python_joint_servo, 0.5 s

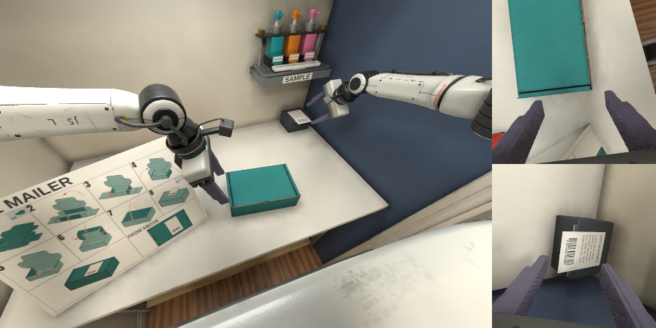R joints 96 57 -115 60 104 -34 89, 688 -508 144, 64 1 -77, 77 1 64, 72. L joints 104 18 -105 102 -78 62 -15, 414 -35 163, 2 -26 -97, -99 9 -5, 84. Torso joints 384. Base. Head -17 49. Camera 145 -23 550, 63 -20 -75, -30 -95 0
right.servo_j([1.676, 1.002, -2.011, 1.052, 1.811, -0.600, 1.557])
right.gripper.move(0.072)
left.servo_j([1.809, 0.316, -1.827, 1.781, -1.363, 1.090, -0.258])
left.gripper.move(0.084)
torso.move(0.384)
base.move(0.000, 0.000, 0.000)
head.move(-0.302, 0.851)

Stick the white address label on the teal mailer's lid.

right.servo_j([1.470, 0.793, -1.854, 0.669, 2.001, -0.616, 1.285])
head.move(-0.301, 0.851)
